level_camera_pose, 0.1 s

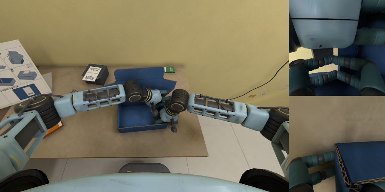R 101 609 243, -15 99 -1, -98 -15 -11, 4, tips 19 -9 105, 19 12 106, -19 11 107, -19 -8 105. L 105 532 326, 68 70 22, -70 71 -7, 0, tips 18 0 103, 19 -9 107, -19 -4 107, -19 5 107. Base. Head 0 56. Camera 601, 0 83 56, 100 0 0
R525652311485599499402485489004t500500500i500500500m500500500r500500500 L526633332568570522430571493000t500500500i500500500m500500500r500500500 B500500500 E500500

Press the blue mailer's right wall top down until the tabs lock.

R525653311486599499402485489000t500501500i500498499m500498499r500501500 L527636332568570523430571493000t500494496i500519485m500516485r500485487
